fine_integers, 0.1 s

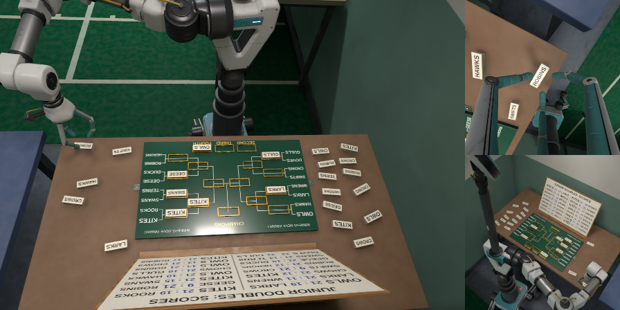R 234 -619 848, 0 0 -100, -97 25 0, 48, tips 0 -31 200, 26 15 200, -26 15 200. Base. Camera 887 -286 1743, -47 18 -87, 23 97 8
23401,-61877,84820,19188,-24827,45,4810,0,-3068,19977,2596,1546,19968,-2647,1508,19973,0,0,0

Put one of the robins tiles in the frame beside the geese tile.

23509,-61864,84425,19149,-24901,24,4826,0,-3062,19980,2594,1535,19974,-2643,1496,19979,-6,-5,0
